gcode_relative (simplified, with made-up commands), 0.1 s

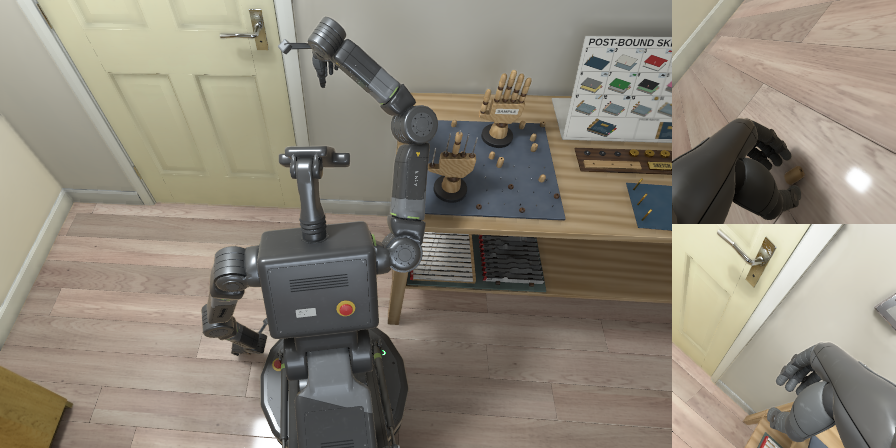R 605 -64 1058, 0 0 -100, 100 0 0, 29, tips 15 25 124, 21 69 126, 4 69 125, -13 69 121, -28 71 109. L 231 337 34, -4 -7 -100, -52 -85 8, 33, tips 15 -23 124, 21 -71 126, 4 -71 125, -12 -72 122, -28 -74 109. Base. Camera -478 -28 1917, 56 -2 -83, -10 -99 -4

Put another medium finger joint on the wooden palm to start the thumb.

T2 G91 G1 X0.1 Y-0.2 Z-3.5 A0.0 B0.0 C0.0 S33.3
